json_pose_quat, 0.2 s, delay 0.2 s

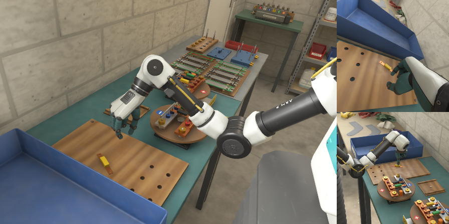R 533 -174 87, -1 0 -100, 52 85 0, 11, tips 15 29 124, 15 65 126, 6 43 74, -10 40 66, -21 39 59. Base. Camera 279 385 598, 18 -81 -56, -95 -30 12
{"arm": {"position": [0.533, -0.174, 0.087], "rotation": [0.003, -0.270, -0.963, 0.000], "gripper": 0.011, "thumb": [0.015, 0.029, 0.124], "index": [0.015, 0.065, 0.126], "middle": [0.006, 0.043, 0.074], "ring": [-0.010, 0.040, 0.066], "little": [-0.021, 0.039, 0.059]}, "base": [0.000, 0.000, 0.000]}

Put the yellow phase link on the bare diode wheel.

{"arm": {"position": [0.571, -0.111, 0.053], "rotation": [-0.001, -0.316, -0.949, 0.001], "middle": [0.006, 0.044, 0.074], "ring": [-0.010, 0.041, 0.066], "little": [-0.021, 0.039, 0.060]}}
